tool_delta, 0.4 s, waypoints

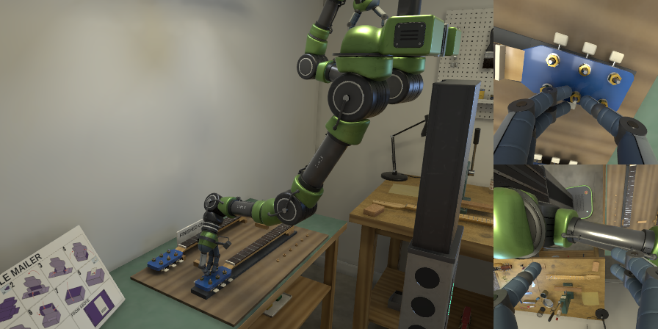R 435 -75 1464, 12 98 -13, -83 17 54, 90, tips 0 -54 146, 12 53 147, -12 53 147. L -131 743 1243, 0 100 1, -41 1 -91, 11, tips 0 14 145, 12 -13 147, -12 -13 147. Base. Camera 1672, 0 27 96, 100 -1 0

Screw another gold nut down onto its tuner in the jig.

R500500500500500500501t500500500i500500500m500500500 L501502503499501441490t500499500i500509500m500508500 B500500500
